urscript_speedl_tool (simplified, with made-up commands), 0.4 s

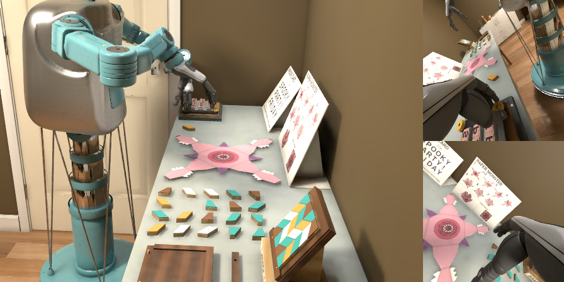R -44 476 1475, 0 100 0, 100 0 -5, 96, tips 15 -12 123, 21 106 124, 4 106 125. L -98 681 2054, 1 100 1, -25 0 97, 19, tips 22 -30 124, 22 -68 126, 5 -61 123. Base. Camera 733, 1 38 93, 100 -3 0

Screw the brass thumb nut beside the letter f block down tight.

right: speedl(in_tool([0.000, 0.000, 0.000, 0.00, 0.00, 0.00]), a=5)
right: rq_move(0)
right: set_thumb([0.000, 0.000, 0.000])
right: set_index([0.000, 0.000, 0.000])
right: set_middle([0.000, 0.000, 0.000])
left: speedl(in_tool([-0.002, 0.000, 0.003, -0.01, 0.03, -0.74]), a=5)
left: rq_move(166)
left: set_thumb([-0.014, 0.024, 0.001])
left: set_index([0.002, -0.005, 0.000])
left: set_middle([0.002, -0.026, 0.006])
set_base([0.000, 0.000, 0.000])
